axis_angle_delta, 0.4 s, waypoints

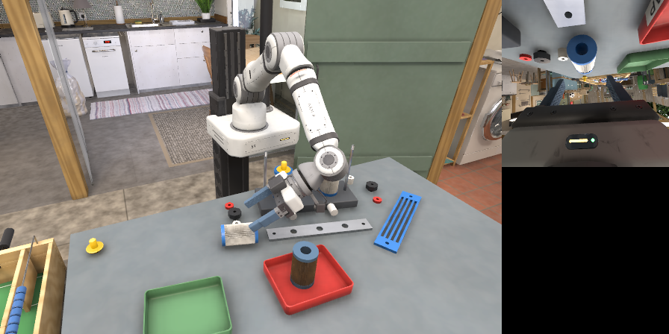R 651 -294 90, -27 -78 -57, 94 -33 0, 80. Camera 1187 -577 583, -76 40 -51, 46 89 0

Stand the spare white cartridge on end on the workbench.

position: -0.1 0.0 -5.9; rotation: 0.56 -0.68 0.47 0.1
